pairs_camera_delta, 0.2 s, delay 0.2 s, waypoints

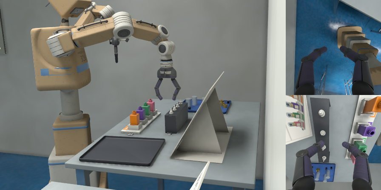R 118 10 1621, 4 97 22, -94 -4 33, 48, tips 0 -32 146, 0 32 147. L -167 -223 2148, 5 97 22, 8 21 -97, 34, tips 0 26 146, 0 -25 147. Base. Camera 1357, -5 -98 -21

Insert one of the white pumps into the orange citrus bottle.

R: position x=+33 y=+13 z=-24 rotation rx=-0.3 ry=+0.5 rz=-0.5 grip=+1 thumb thumb_x=+0 thumb_y=+0 thumb_z=+0 index index_x=+0 index_y=+1 index_z=+0 | L: position x=+0 y=+0 z=+0 rotation rx=-0.1 ry=+0.0 rz=+0.1 grip=+1 thumb thumb_x=+0 thumb_y=+0 thumb_z=+0 index index_x=+0 index_y=+0 index_z=+0 | base forward=+1 left=-1 turn_left=+0.0
